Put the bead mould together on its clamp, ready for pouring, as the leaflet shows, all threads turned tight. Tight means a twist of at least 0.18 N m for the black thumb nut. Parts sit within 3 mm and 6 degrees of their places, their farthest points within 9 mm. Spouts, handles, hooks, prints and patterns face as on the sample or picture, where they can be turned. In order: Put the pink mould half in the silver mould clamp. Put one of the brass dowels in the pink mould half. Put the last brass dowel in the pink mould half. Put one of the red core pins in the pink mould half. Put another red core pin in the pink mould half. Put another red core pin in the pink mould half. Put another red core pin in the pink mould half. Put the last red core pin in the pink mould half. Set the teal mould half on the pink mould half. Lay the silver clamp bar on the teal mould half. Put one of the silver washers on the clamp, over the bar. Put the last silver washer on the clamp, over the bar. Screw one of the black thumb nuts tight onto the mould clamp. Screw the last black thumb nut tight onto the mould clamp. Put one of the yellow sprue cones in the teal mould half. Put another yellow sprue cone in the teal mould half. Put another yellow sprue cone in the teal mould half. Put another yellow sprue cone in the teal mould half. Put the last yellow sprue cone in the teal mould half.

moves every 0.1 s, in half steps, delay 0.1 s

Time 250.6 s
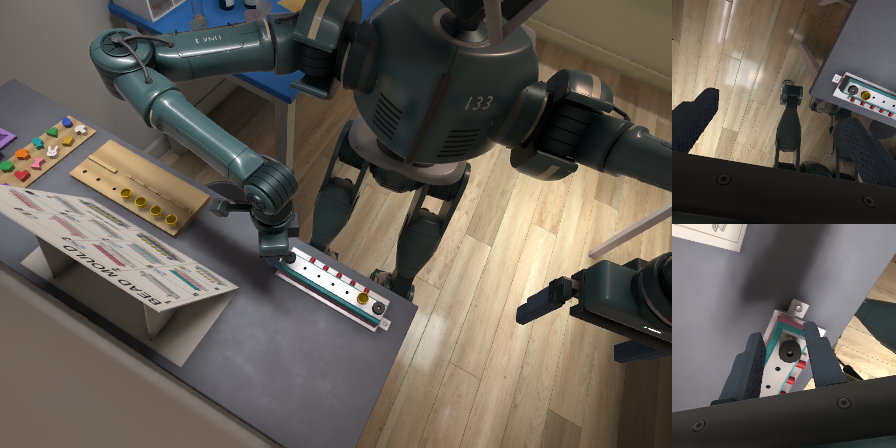C560 R486670332500600499486500599035e430607382 L584605278500600500406500534110e650575305

R398500544e477500614
R398500544502498501500e486500610
R397500546e494502606
R399500547502498501500e503502602
R400500545
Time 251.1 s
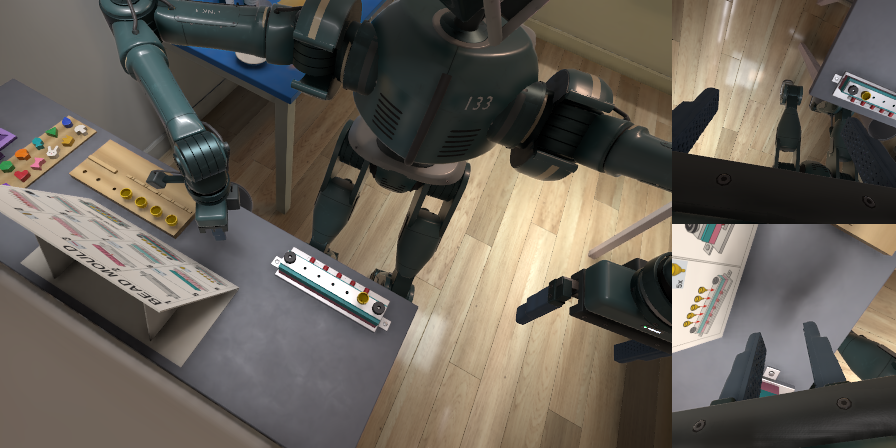C560 R460670344500600500484500599035e428608411 L584605278500600500406500534110e650575305

R400500545499498502500
R400500545499498502500
R397500546500498500500
R398500544500496500500
R400500545
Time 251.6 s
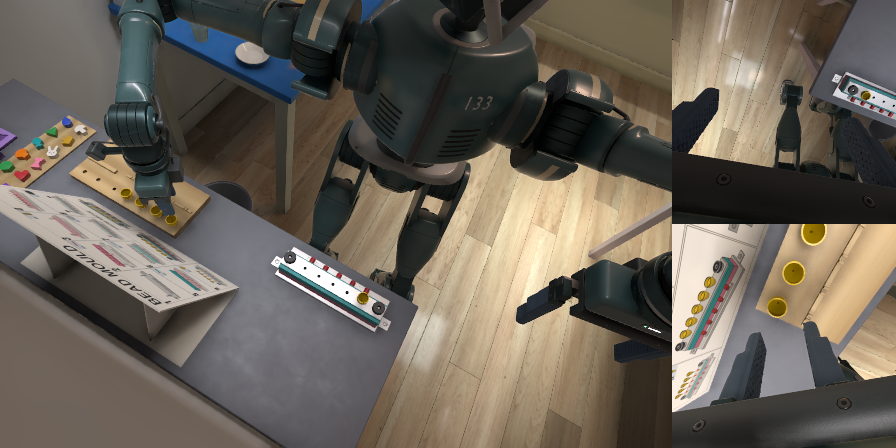C560 R434670355500600500482500598035e432608430 L584605278500600500406500534110e650575305

R403500544
R406502542502498501500
R416508539e507504514
R443518525e503506507
R474526512e502504501
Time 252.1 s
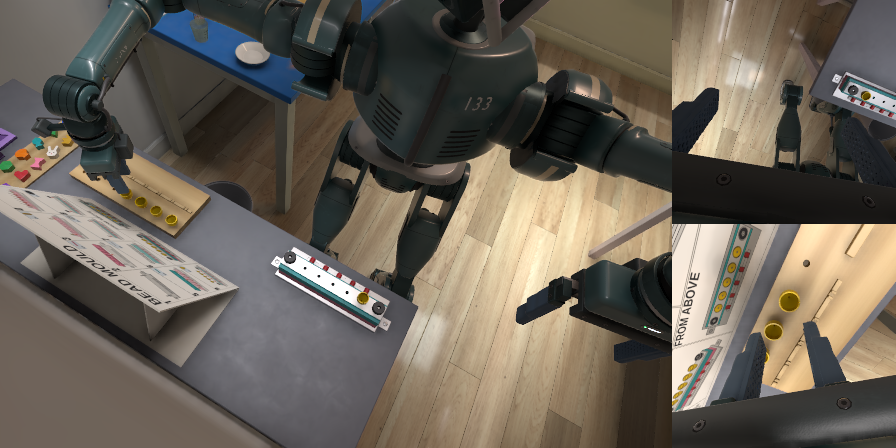C560 R412672365500600501480500598035e434608436 L584605278500600500406500534110e649575305

R492520502e498500499
Re500500500
hold
hold
R500510500
R500522500
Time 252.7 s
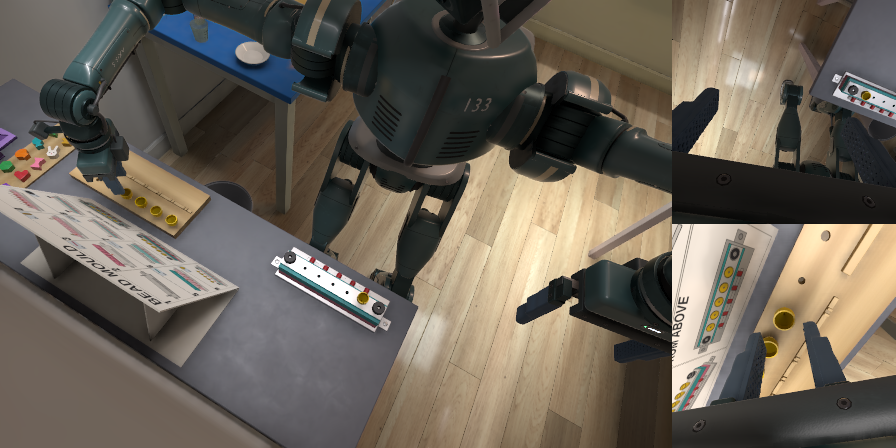C560 R410675365500600501480499598035e434609436 L584605278500600499406500534110e649575305

R500538500
R499544502
R497538501
R500526500
R500514500
